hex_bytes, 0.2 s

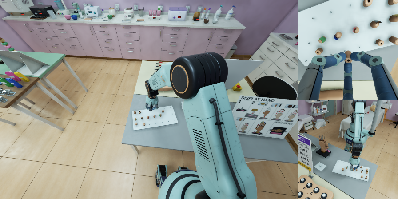R 19 672 415, 0 100 0, -80 0 59, 12, tips 0 -14 145, 12 7 146, -13 7 145. Base. Camera 763, 0 81 59, 100 0 0

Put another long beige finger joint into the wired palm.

7496186E0800800800FFD800800800800800800800800800800800800
